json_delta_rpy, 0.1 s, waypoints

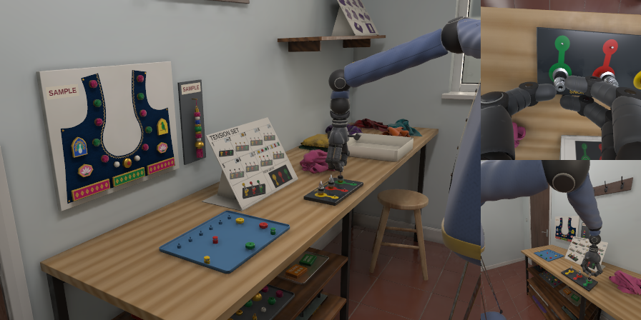R 738 -636 73, 0 0 -100, -4 100 0, 8, tips 0 -18 159, 15 15 161, -15 10 160. Camera 3 915 581, 61 -75 -26, -78 -62 -4

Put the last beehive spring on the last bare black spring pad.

{"arm": {"position": {"x": -0.1, "y": 0.4, "z": -19.2}, "rotation": {"roll": 0.1, "pitch": -0.1, "yaw": 0.3}, "grip": 0.00, "thumb": {"thumb_x": 0.0, "thumb_y": 3.4, "thumb_z": -2.3}, "index": {"index_x": 0.0, "index_y": -4.7, "index_z": -2.6}, "middle": {"middle_x": 0.0, "middle_y": 0.1, "middle_z": -0.1}}}
